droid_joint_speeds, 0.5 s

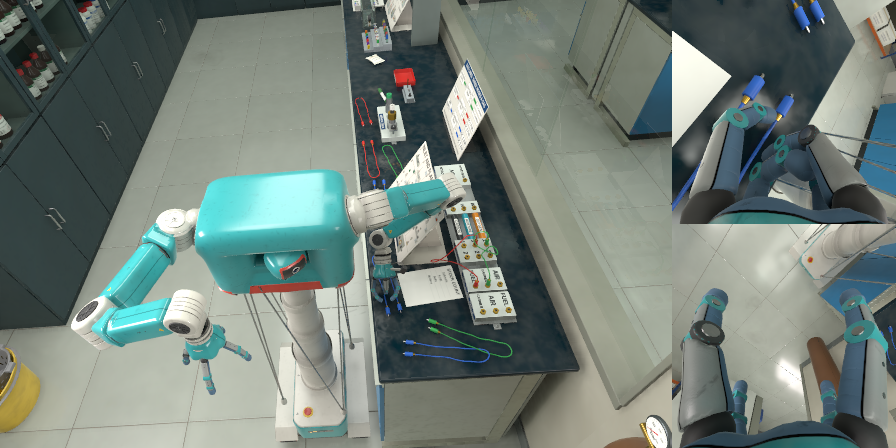R joints 86 40 -46 103 99 -115 -8, 400 -120 1290, 0 0 -100, 0 100 0, 126, tips 0 -73 123, 72 0 123, 0 72 123, -72 0 123. L joints -45 63 -67 124 -80 -61 -65, 17 315 888, 71 2 -71, 70 5 71, 0, tips 0 -17 97, 19 0 123, 0 17 70, -19 0 123. Torso joints 616. Base. Camera 849 227 2226, -67 -5 -74, 3 100 -8

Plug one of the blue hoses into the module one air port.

[0.00, 0.00, 0.00, 0.00, 0.00, 0.00, 0.00, 0.00, 0.000, 0.000, 0.000, 0.000, 0.000, 0.000, 0.000, 0.000, 0.000, 0.000, 0.000, 0.000, 0.06, -0.07, 0.04, -0.03, 0.11, 0.02, -0.06, 1.00, 0.000, 0.000, 0.000, 0.000, 0.000, 0.000, 0.000, 0.000, 0.000, 0.000, 0.000, 0.000, 0.000, 0.000, 0.000, 0.000]
